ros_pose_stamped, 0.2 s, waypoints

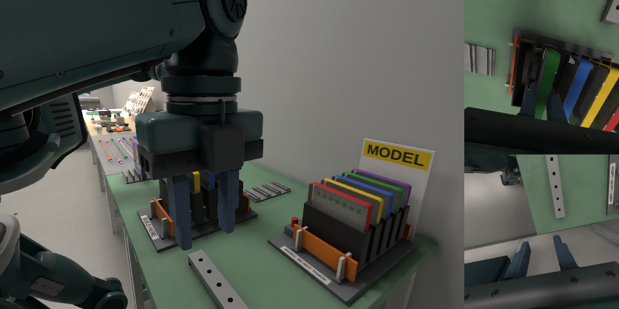R 252 -427 213, 0 0 -100, 100 1 0, 40. L 448 -87 143, 0 0 -100, -100 -1 0, 16. Base. Camera 154 -623 358, 53 80 -28, 84 -55 1
right_pose: {position: {x: 0.2515, y: -0.4273, z: 0.2135}, orientation: {x: 0.705, y: 0.709, z: 0.000, w: 0.003}}
right_gripper: {position: 0.0402}
left_pose: {position: {x: 0.4484, y: -0.0870, z: 0.1430}, orientation: {x: -0.709, y: 0.705, z: 0.003, w: 0.001}}
left_gripper: {position: 0.0164}
base: {forward: 0.0000, left: 0.0000, turn_left: 0.000}

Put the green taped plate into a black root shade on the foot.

right_pose: {position: {x: 0.2513, y: -0.4273, z: 0.2135}, orientation: {x: 0.705, y: 0.709, z: 0.000, w: 0.003}}
left_pose: {position: {x: 0.4484, y: -0.0870, z: 0.1380}, orientation: {x: -0.709, y: 0.705, z: 0.002, w: 0.001}}
left_gripper: {position: 0.0274}
base: {forward: 0.0001, left: 0.0000, turn_left: 0.000}
